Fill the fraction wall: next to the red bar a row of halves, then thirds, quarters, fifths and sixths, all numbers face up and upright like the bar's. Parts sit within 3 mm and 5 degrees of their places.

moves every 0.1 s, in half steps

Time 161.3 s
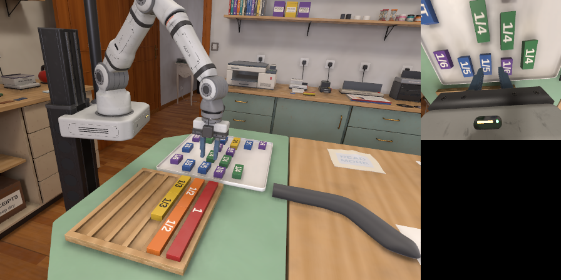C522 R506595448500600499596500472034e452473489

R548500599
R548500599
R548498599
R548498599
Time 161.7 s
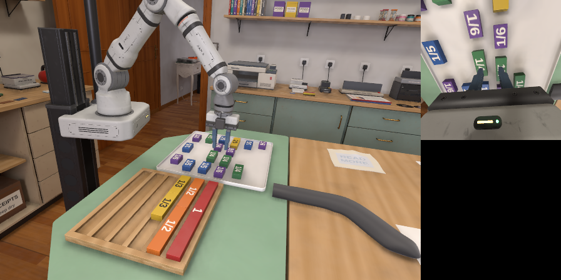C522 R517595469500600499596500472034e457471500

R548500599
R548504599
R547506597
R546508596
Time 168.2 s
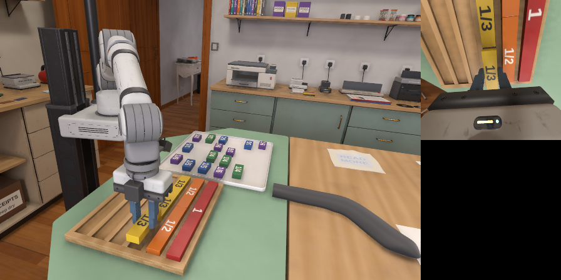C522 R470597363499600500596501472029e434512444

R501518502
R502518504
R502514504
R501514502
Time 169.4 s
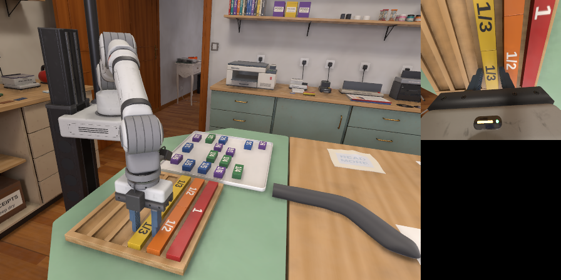C522 R470603363500600500596500472038e435513444

hold
hold
hold
R500496500
R500480500
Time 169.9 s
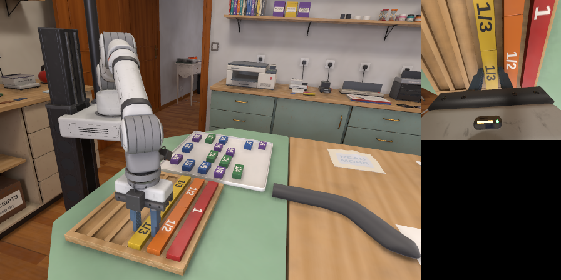C522 R470603363500600500596500472034e435513444

R502464504
R512464519
R529474538
R546484559500498500500
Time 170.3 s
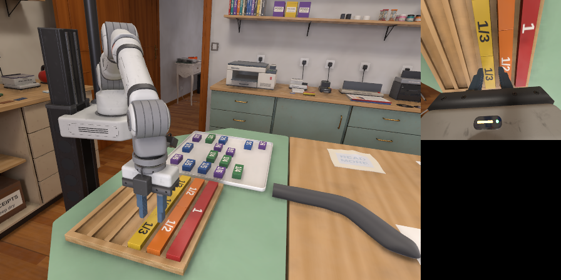C522 R475596369500600499596500472034e436507447

R557488576
R561492583
R562496582
R562498582
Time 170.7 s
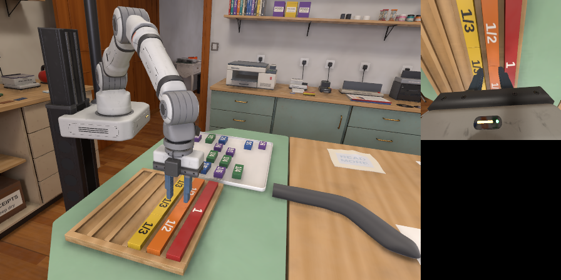C522 R486595384500600499596500473034e442496456

R562498582503498501500
R562500582
R562500582500498500500
R562500582
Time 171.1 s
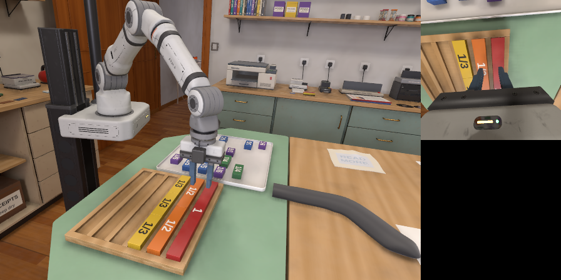C522 R501595404500600500597500474034e449490465

R562498582
R562500582
R562500582
R561500583500498500500
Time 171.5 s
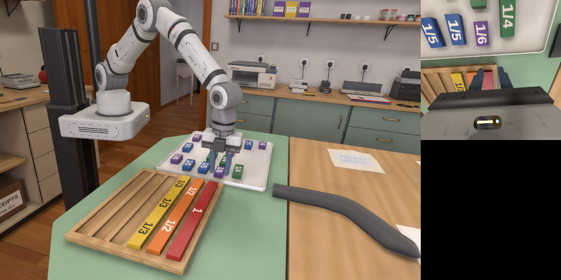C522 R513595420500600500597500474034e456487474

R562502581
R561506579
R557510576502498499500
R545514561
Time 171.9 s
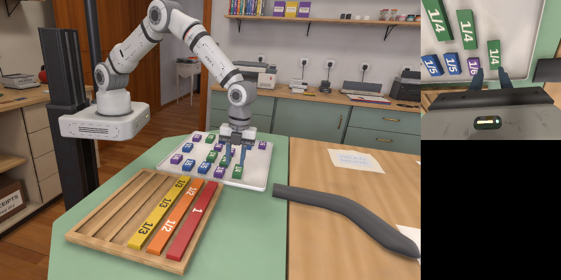C522 R526596437500600500597500475034e463487482

R531518543
R516518522
R505514507
hold
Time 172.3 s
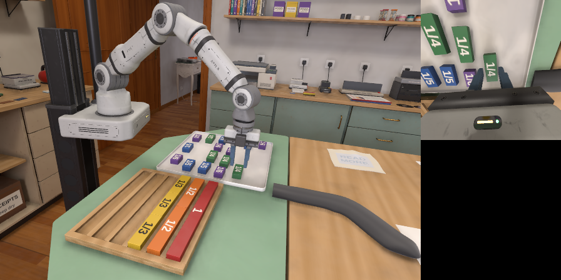C522 R530600443500600500597500476034e466489485

hold
hold
R499512498500500500510
R499524498
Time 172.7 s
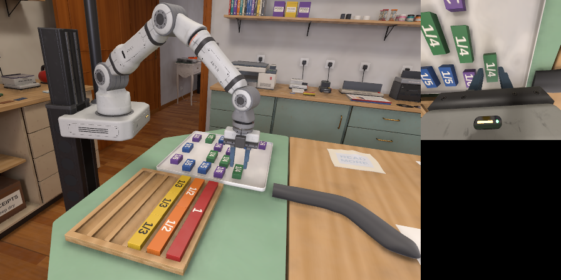C522 R530602442500600500597500476034e466490484

R499526498
R500518500
R500510500
hold
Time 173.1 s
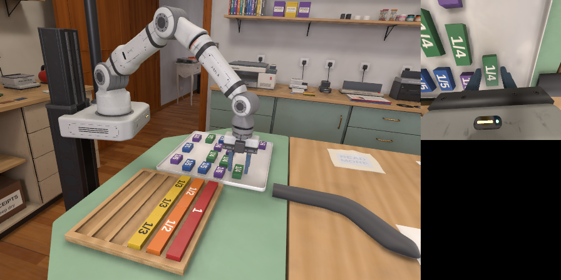C522 R530605442500600500597500476044e467492483

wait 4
R500498500500500500479
hold
hold
hold
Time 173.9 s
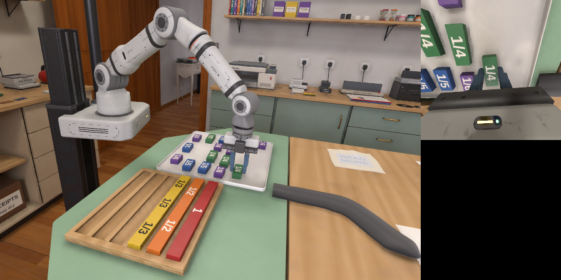C522 R530605442500600500597500476030e467492483

hold
hold
R500486500
R500462500500500500490
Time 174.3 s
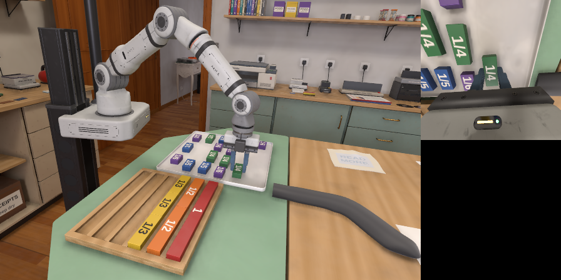C522 R530603442500600500597500476029e467491484

R489450494
R470458486
R447472477500502500500
R428480467
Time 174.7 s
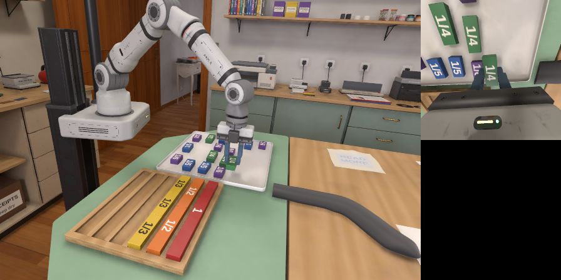C522 R525596440500600500597500475029e462485484

R415486462500502500500
R412494461
R412498461501502502500
R414498460
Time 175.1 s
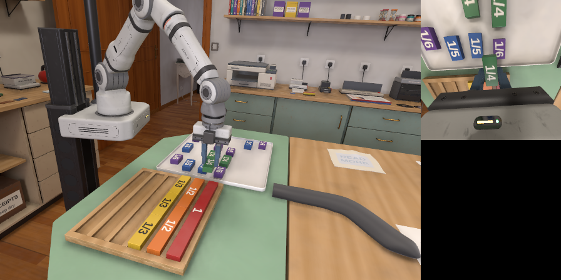C522 R506594431500600500597500474029e452478480

R412498461500502500500
R412502461
R414502460500502500500
R415504462
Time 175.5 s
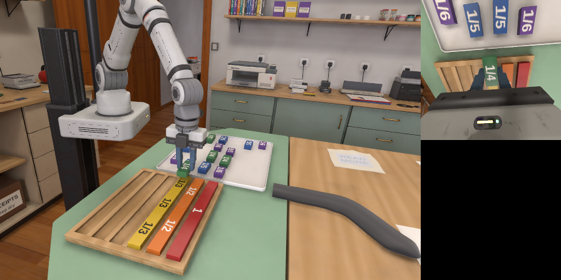C522 R487594422501600500596499473029e442475476

R425506466499502503500
R444508476
R468510485
R487512495500502500500
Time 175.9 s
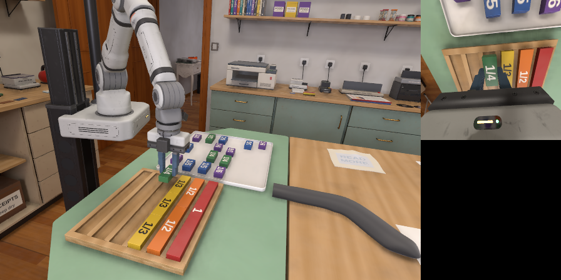C522 R475596417500600500596500472029e437474473

R497510499
R502504499500500500500
R502500499
hold
hold
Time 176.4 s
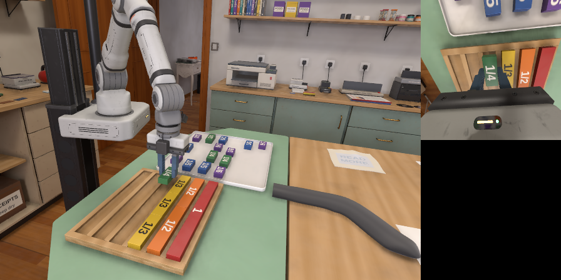C522 R475597417500600500596500471029e437475472

R498510501
R499520503
R499524503
R499522503
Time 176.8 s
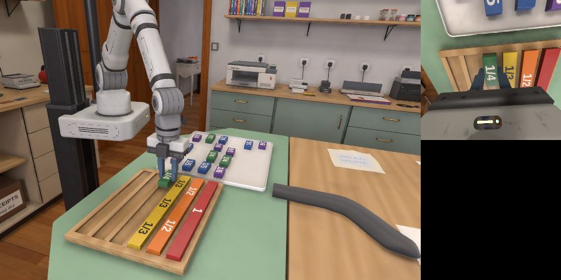C522 R475601417500600500596500471029e438476471

R499516503
R502510504
hold
hold
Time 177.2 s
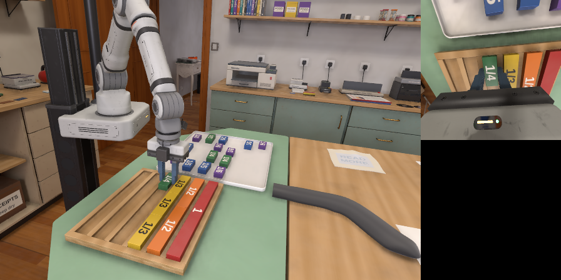C522 R475603417500600500596500471029e438477470

R501502502500500500510
R501502502500500500505
hold
hold
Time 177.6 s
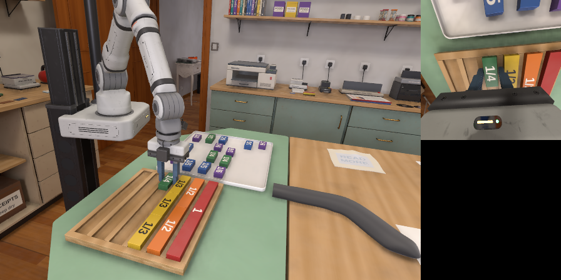C522 R475603418500600500596500471035e438477470

R497496499
R498480501
R502464504
R512464519
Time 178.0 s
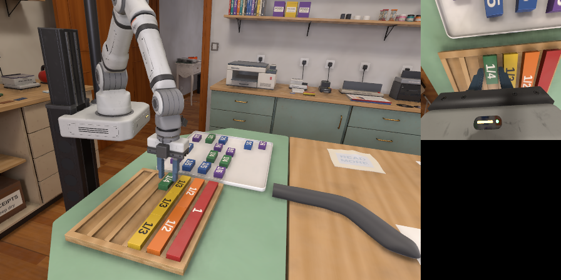C522 R475601418500600500596500471034e437475472

R524474538
R539484557500498500500
R548488573
R553492580500498500500
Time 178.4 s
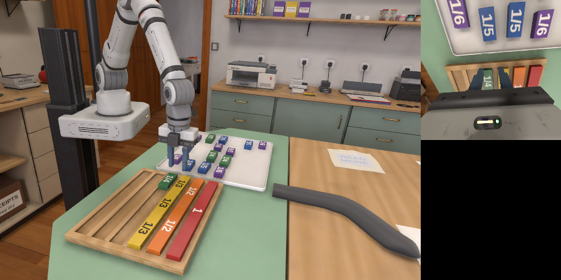C522 R482595429500600500596500472034e440471479

R553496582500498500500
R553500582
R553500582502498499500
R553500582502496499500
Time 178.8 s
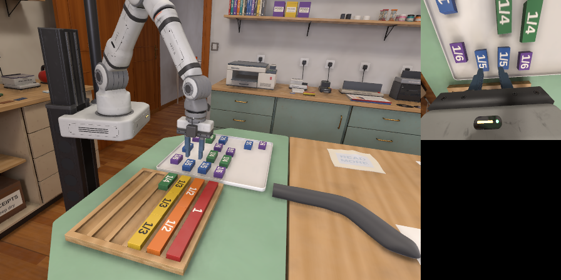C522 R494595447500600500596500474034e446469488

R553504580
R550508579500498500500
R549510575500498500500
R538512560
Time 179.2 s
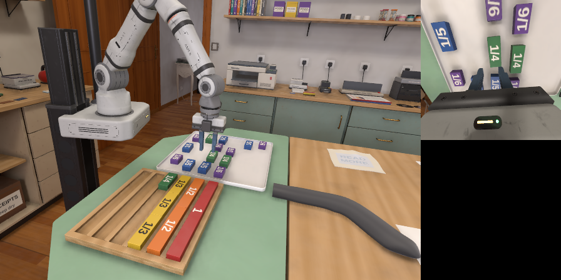C522 R505596464500600500597500476034e452469496

R528514540
R513516521
R505514507
hold
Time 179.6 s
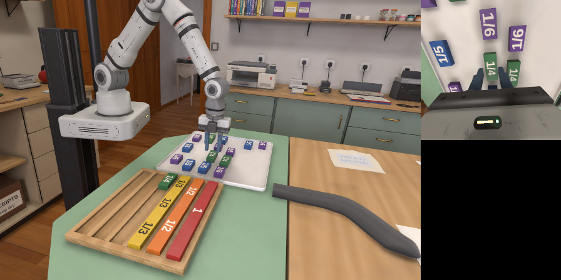C522 R509600470500600500597500476034e455471498

hold
hold
R500512500500500500510
R500524500
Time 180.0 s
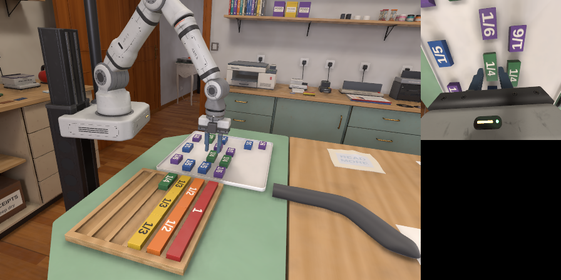C522 R509600469500600500597500476034e456471498

R500526500
R500520500
hold
R500504500
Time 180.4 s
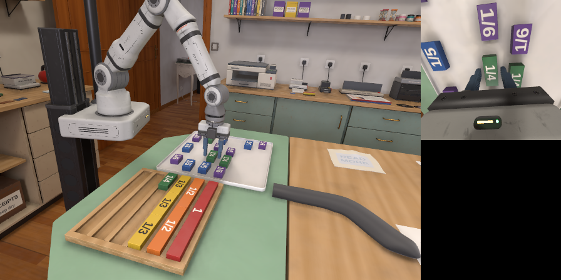C522 R509605469500600500597500476044e458474497

hold
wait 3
R500498500500500500479
hold
hold
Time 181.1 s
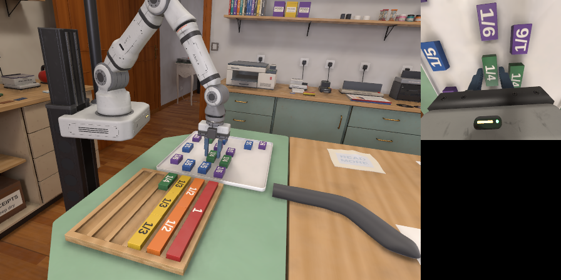C522 R509605469500600500597500476031e458473497

hold
hold
hold
R500486500
R500462500500500500490
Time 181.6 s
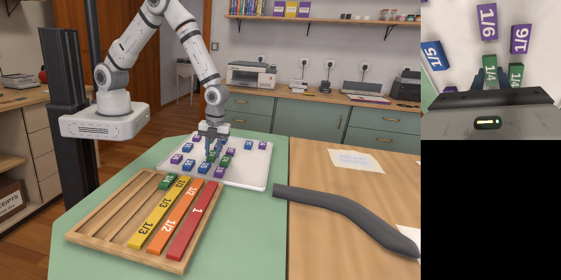C522 R509605469500600500597500476029e458473497

R493452488
R481460469
R468474444
R456480421500502500500
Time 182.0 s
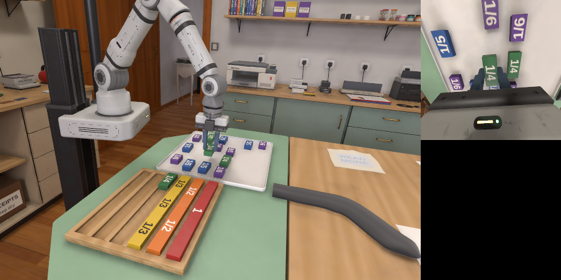C522 R505596463500600500597500476029e452469496

R449486409
R446494406500502500500
R447498405
R447500405500502500500
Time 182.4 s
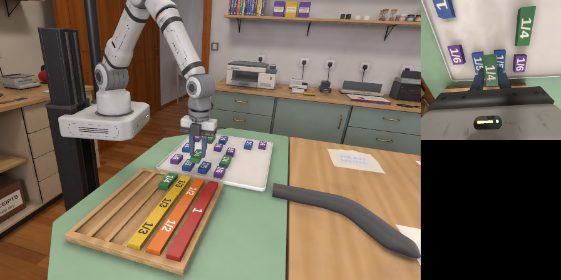C522 R495594446500600500597500474029e445469486

R446500406
R446500406498502501500
R447500405498502501500
R447500405
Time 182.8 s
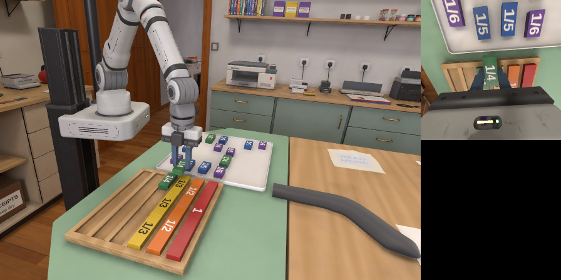C522 R482594423500600500596500473029e440473476

R448502407500502500500
R449504409
R456506421498502501500
R466508440498502501500
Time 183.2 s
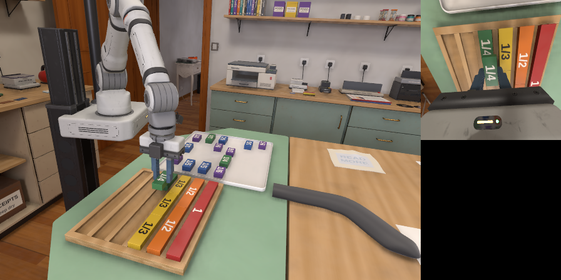C522 R472595403500600500596500472029e435479466

R479510465
R492512486
R498510496
hold
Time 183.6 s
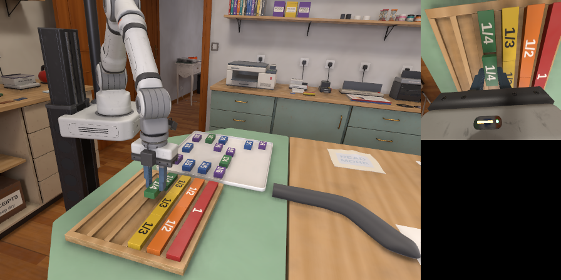C522 R469597399500600500596500471029e434481463

R501500502
hold
hold
R500508500
R501518502
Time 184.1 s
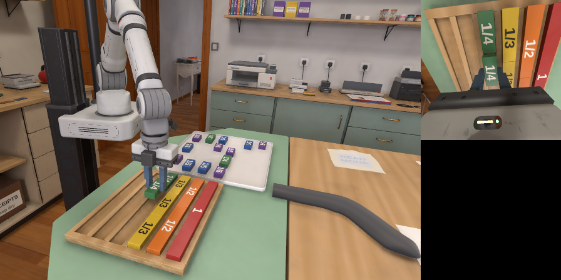C522 R469597399500600500596500471029e434482462

R501524502
R501522502
R501516502
R502508504
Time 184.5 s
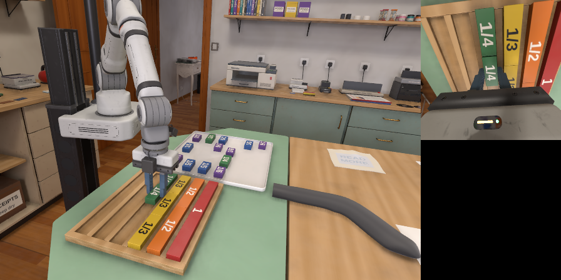C522 R469603399500600500596500471029e435484461

hold
R501500502
hold
hold
R501500502500500500510
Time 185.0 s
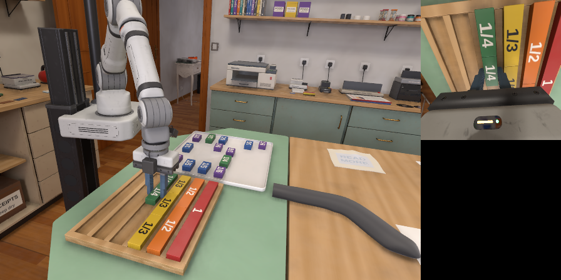C522 R470603399500600500596500471029e435484461

R501500502500500500505
hold
hold
R500500500
hold
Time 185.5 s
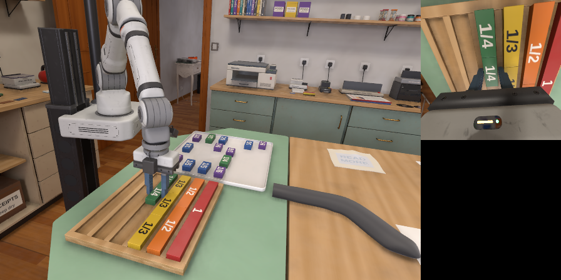C522 R470603400500600500596500471034e435484461

R500490500
R500470500
R508462510
R522470528
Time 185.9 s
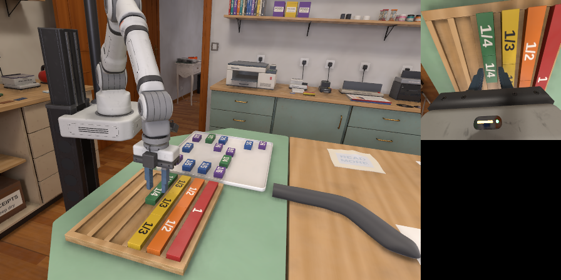C522 R470598400500600499596500471034e434481463

R540482548
R556486568
R565490577
R569494582
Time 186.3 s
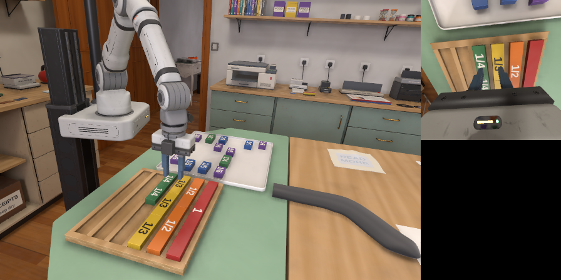C522 R481595413500600499596500471034e439477471

R569500582
R571500581
R568500580
R568500580
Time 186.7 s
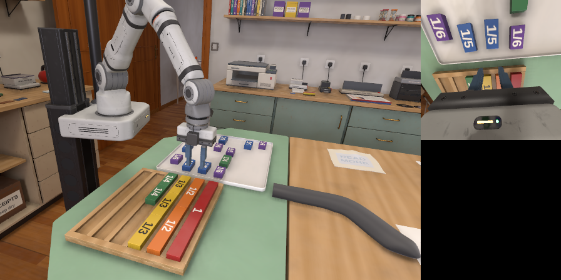C522 R494595429500600499596500471034e447475480

R569500582
R569500582
R568504580
R566508576
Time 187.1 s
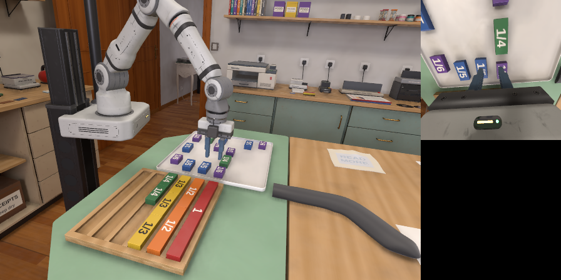C522 R511595448500600499596500471034e455475489

R558512567
R543516551
R526516530
R510514513
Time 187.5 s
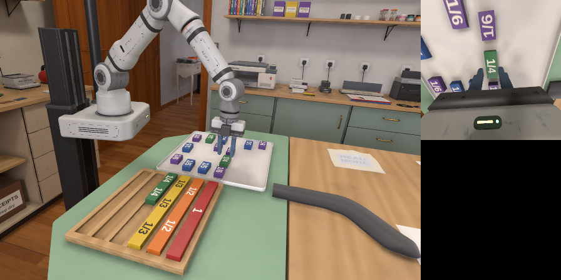C522 R521598460500600500596500471034e461477494

R501510502
hold
hold
R500500500
hold
